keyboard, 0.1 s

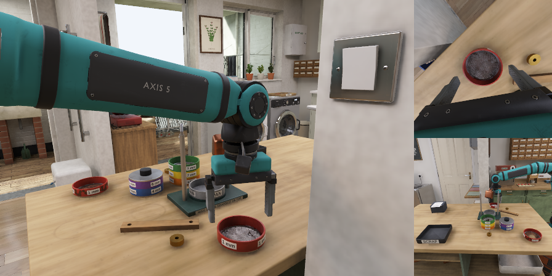R 62 280 504, 0 100 0, -99 0 -16, 110. Base. Camera 342, -1 23 97, 100 2 0

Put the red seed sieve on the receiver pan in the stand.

> f8 s1
